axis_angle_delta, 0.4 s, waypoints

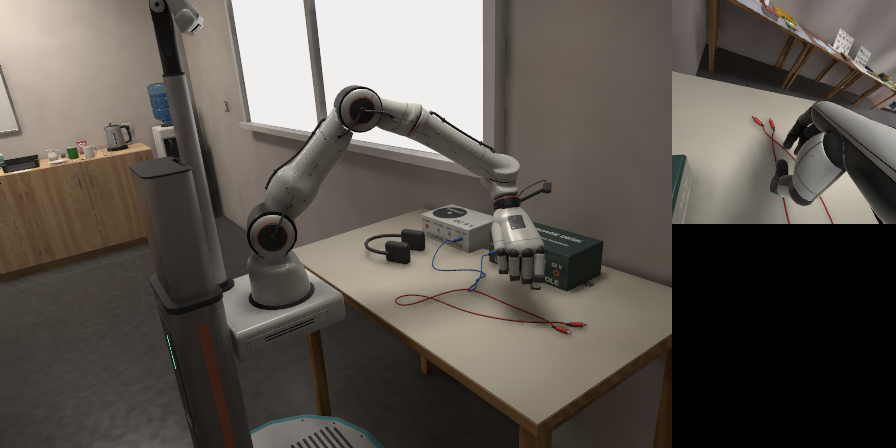R 578 -349 72, 7 -3 -100, -57 -82 -2, 11, tips 24 44 155, 25 90 157, 9 62 105, -14 57 93, -30 55 84. Base. Camera -334 -1039 660, 46 82 -34, 85 -52 -10

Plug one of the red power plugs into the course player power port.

position: -0.5 -9.0 -2.5; rotation: 0.02 0.10 -0.99 11.3; gripper: 1.1; thumb: 0.0 -0.1 0.0; index: 0.0 0.0 0.0; middle: 0.0 0.0 0.0; ring: 0.0 -0.1 0.0; little: 0.0 0.0 0.0
